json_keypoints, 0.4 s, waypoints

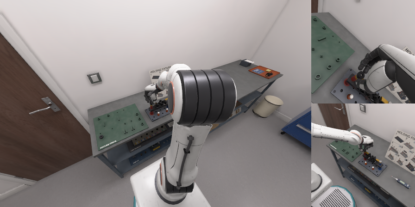R 564 -139 165, 0 -1 -100, 98 18 0, 30, tips 22 41 177, 34 92 178, 9 92 178, -14 57 94, -30 56 84. Base. Head -28 45. Camera 13 117 745, 63 -34 -70, -47 -88 0
{"arm": {"points": [564.1, -138.3, 285.2, 539.2, -143.8, 165.3, 588.3, -134.6, 165.1], "thumb": [21.7, 40.8, 176.9], "index": [34.1, 92.1, 178.2], "middle": [8.6, 91.9, 177.8], "ring": [-13.9, 57.1, 93.7], "little": [-30.5, 55.7, 84.3]}, "base": [0.0, 0.0, 0.000], "head": [-0.493, 0.778]}

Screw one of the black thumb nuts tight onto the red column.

{"arm": {"points": [565.1, -140.1, 285.7, 547.0, -154.7, 165.7, 581.4, -124.5, 165.6], "thumb": [21.7, 44.8, 176.9], "index": [34.1, 88.1, 178.2], "middle": [8.6, 88.9, 177.8], "ring": [-14.0, 57.2, 93.9], "little": [-30.1, 55.2, 83.9]}, "base": [0.1, 0.2, 0.000], "head": [-0.492, 0.778]}
